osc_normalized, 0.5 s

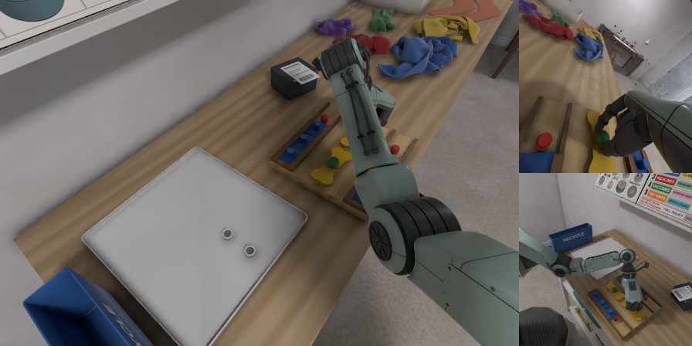R 594 -483 58, -1 0 -100, -36 -93 0, 1, tips 2 41 149, 36 68 149, 8 54 84, -13 50 75. Base. Camera 362 101 573, 47 -42 -78, -69 -72 -3

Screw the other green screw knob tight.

[0.000, 0.000, 0.000, 0.000, 0.000, 0.000, 0.99, 0.045, -0.015, -0.013, -0.035, 0.025, -0.004, 0.000, 0.000, 0.000, 0.000, 0.000, 0.000, 0.000, 0.000, 0.000]
